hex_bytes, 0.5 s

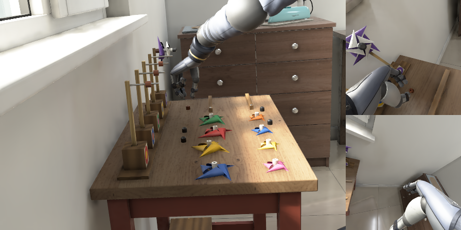R 377 -26 1610, 0 100 0, -76 0 65, 96, tips 15 -12 123, 21 106 124, 4 106 125, -13 107 122, -28 104 102. L 20 339 1362, 0 100 1, 83 0 -56, 20, tips 15 -29 124, 23 -65 125, 6 -64 125, -9 -40 66, -21 -39 60. Base. Camera 393, -2 29 96, 100 8 0

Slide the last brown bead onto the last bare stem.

8008008008008008000008008008008008008008008008008008008008008008007FB7FF9A58057E9800C91800800800800800800800800800800800800800800800800800800
